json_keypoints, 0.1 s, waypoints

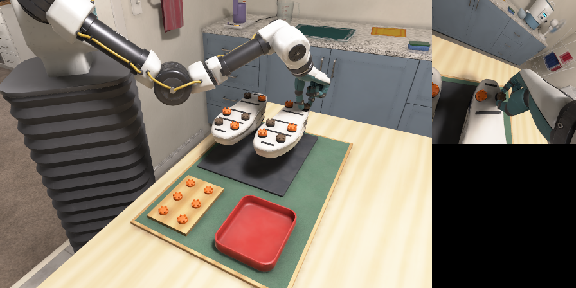R 636 -230 1017, 0 -1 -100, 92 39 0, 9, tips 16 30 124, 15 63 126, 7 44 65, -10 40 58, -21 40 53. Base. Camera 216 -991 1445, 15 82 -56, 98 -21 -4
{"arm": {"points": [635.9, -228.9, 1136.6, 622.7, -235.4, 1016.7, 649.4, -224.0, 1016.6], "thumb": [15.9, 29.7, 124.0], "index": [15.1, 63.1, 125.6], "middle": [6.6, 44.1, 65.4], "ring": [-9.7, 40.2, 58.3], "little": [-21.3, 39.8, 53.0]}, "base": [0.0, 0.0, 0.000]}

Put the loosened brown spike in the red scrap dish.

{"arm": {"points": [636.7, -230.2, 1136.1, 628.4, -236.4, 1016.1, 643.5, -223.3, 1016.1], "thumb": [16.7, 43.0, 119.7], "index": [17.9, 48.0, 120.4], "middle": [6.6, 44.1, 63.8], "ring": [-9.8, 41.0, 57.1], "little": [-21.2, 40.7, 51.9]}}
